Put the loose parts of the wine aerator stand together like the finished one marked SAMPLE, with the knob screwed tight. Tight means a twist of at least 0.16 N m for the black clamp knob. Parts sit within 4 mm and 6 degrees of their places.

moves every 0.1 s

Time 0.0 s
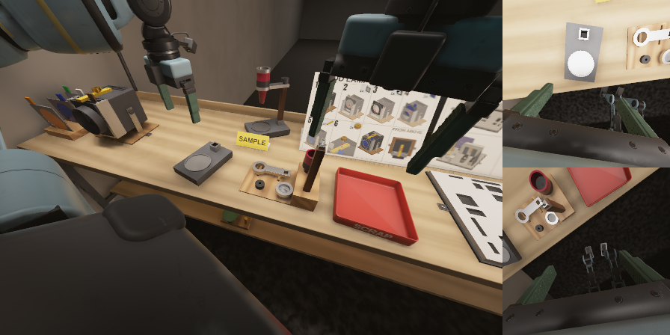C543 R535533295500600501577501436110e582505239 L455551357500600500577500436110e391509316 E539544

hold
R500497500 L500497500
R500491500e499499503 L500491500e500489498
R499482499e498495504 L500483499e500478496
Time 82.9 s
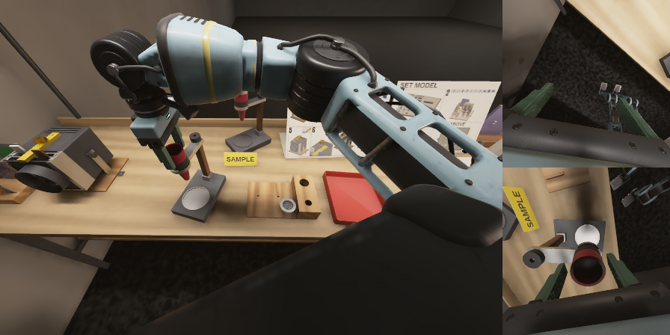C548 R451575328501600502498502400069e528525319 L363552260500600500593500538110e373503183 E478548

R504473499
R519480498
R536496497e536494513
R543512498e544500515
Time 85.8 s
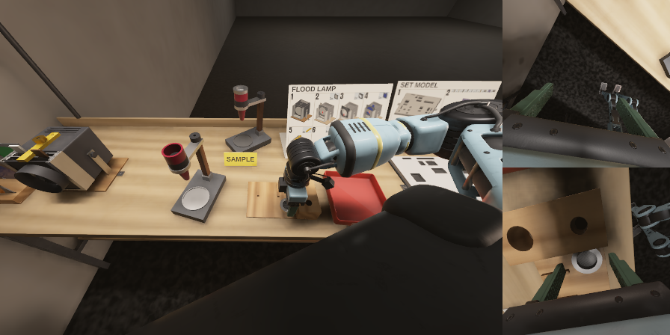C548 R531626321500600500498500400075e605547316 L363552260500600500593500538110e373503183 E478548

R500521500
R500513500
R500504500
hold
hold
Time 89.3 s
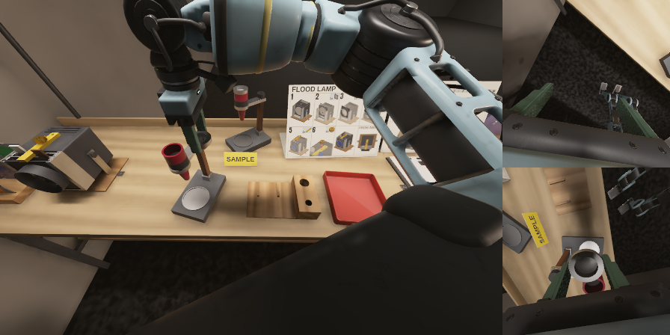C548 R467563327500600499498499400053e544517322 L363552260500600500593500538110e373503183 E478548

R468501503
R481502502
R491502501500500500500
R497501501
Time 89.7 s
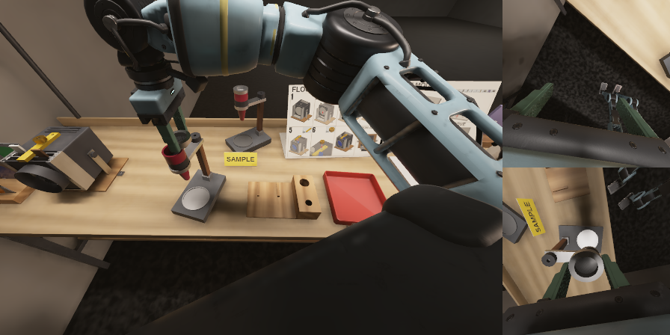C548 R457563327500600500498500400053e534518319 L363552260500600500593500538110e373503183 E478548

hold
hold
R491502499501500500500
R484504498502500500500
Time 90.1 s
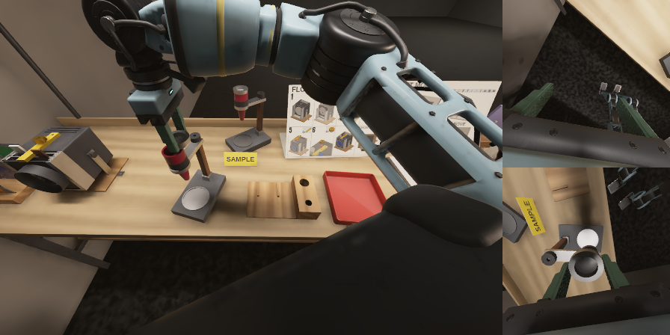C548 R456563327500600500497500400053e532518319 L363552260500600500593500538110e373503183 E478548

R485506498
R490507500501500500500
R496508501
R500509501
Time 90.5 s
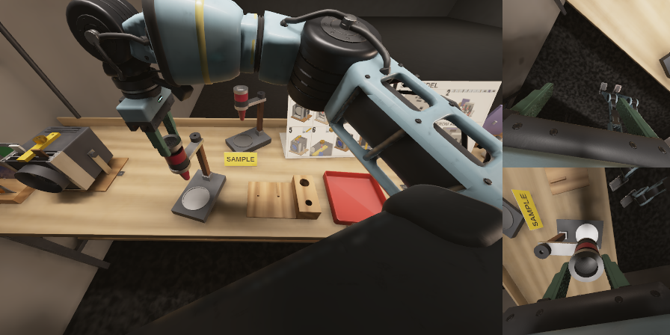C548 R451566327500600502498502400053e528520317 L363552260500600500593500538110e373503183 E478548

R501509501
R500508501
R500505501
hold
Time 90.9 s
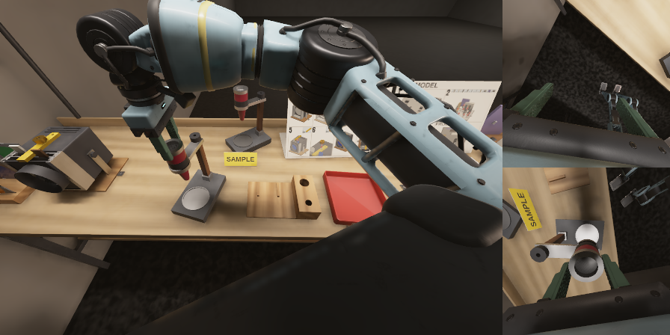C548 R451570327500600502498502400053e528521318 L363552260500600500593500538110e373503183 E478548

hold
hold
R499501501
hold
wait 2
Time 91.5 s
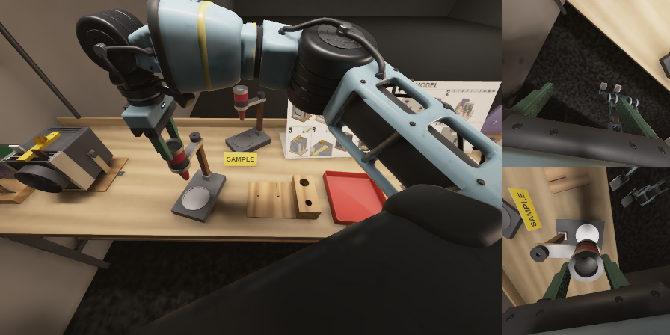C548 R451570328500600502498502400053e528521318 L363552260500600500593500538110e373503183 E478548

R500501500500500500520
hold
hold
hold
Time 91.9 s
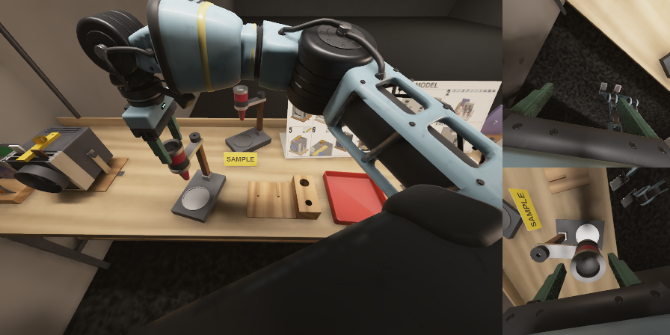C548 R451570327501600502498502400073e528521318 L363552260500600500593500538110e373503183 E478548

hold
hold
R501486500
R506473499500500500510
R521470498
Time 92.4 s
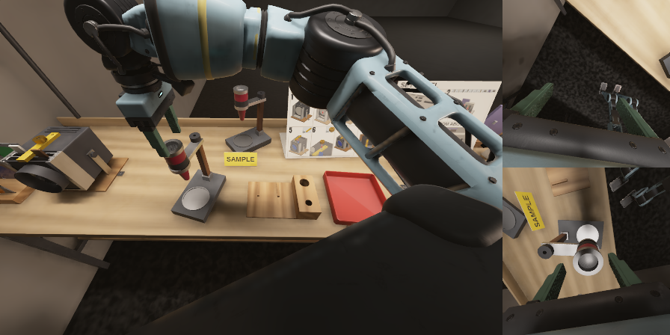C548 R453562327500600502498502400081e529518317 L363552260500600500593500538110e373503183 E478548

R536475497500500500520e534481508
R546483498e547487511
R550491498500500500511e551493511
R551496498e550500510
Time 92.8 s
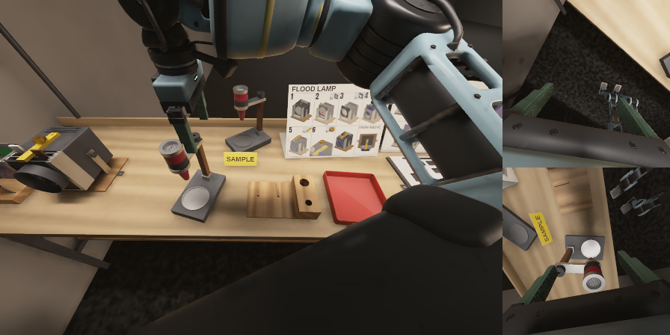C548 R473556326500600503498503400105e547513321 L363552260500600500593500538110e373504183 E478549

R548495497500500499505e547500506
R539498497e538501503
R527498498e526498500
R514500499e513500500
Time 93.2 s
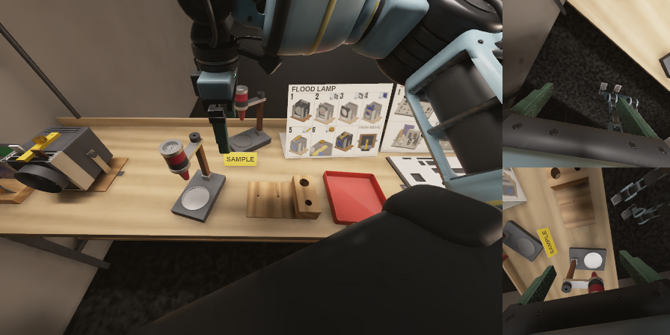C548 R488555325500600503498503400110e563513323 L363552260500600500593500538110e373504183 E478548

hold
hold
hold
hold
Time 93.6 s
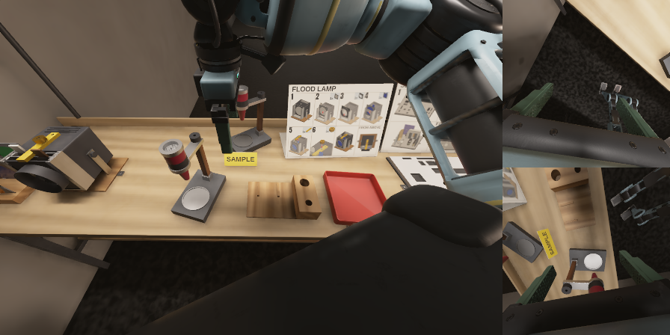C548 R488555325501600502498502400110e565513323 L363552260500600500593500538110e373503183 E478548

hold
hold
hold
hold
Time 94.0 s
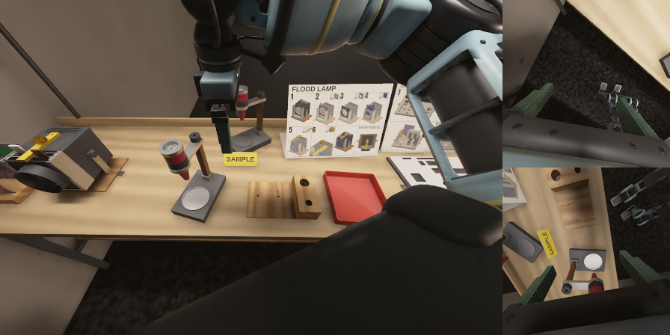C548 R488555325501600502498502400110e565513323 L363552260500600500593500538110e373503183 E478548

hold
hold
hold
hold
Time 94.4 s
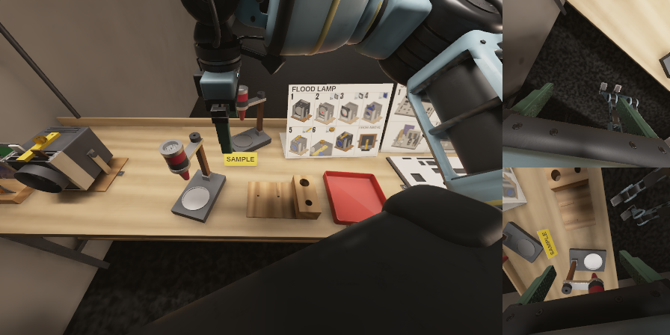C548 R488555325501600502498502400110e565513323 L363552260500600500593500538110e373503183 E478548

done
